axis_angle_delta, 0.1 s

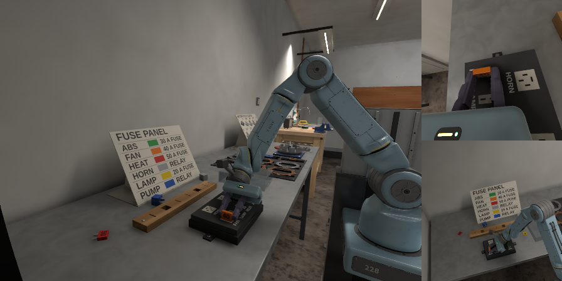R 380 -404 52, 84 -1 -54, -2 -100 -1, 28. Base. Camera 842 -182 323, -85 -49 -16, -50 86 2

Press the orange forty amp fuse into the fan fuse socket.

position: 0.0 0.0 0.0; rotation: -0.56 0.83 -0.10 0.9; gripper: 0.1
base: 0.0 0.0 0.0
